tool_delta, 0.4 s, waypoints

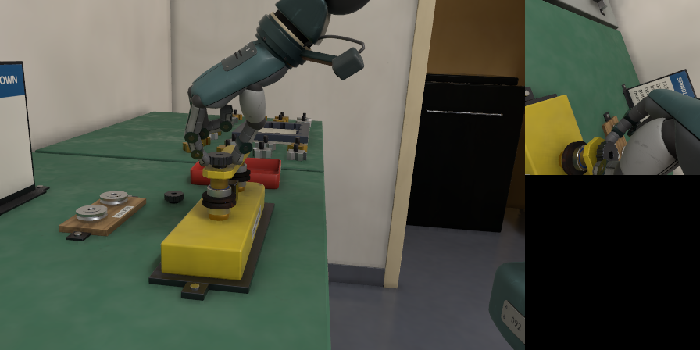R -44 119 517, -6 95 32, -98 0 -20, 11, tips 13 30 124, 16 67 124, 7 45 63. Camera 245, 1 26 96, 100 -4 0

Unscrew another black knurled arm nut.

R496502501500500500515t503485500i499514501m500499503
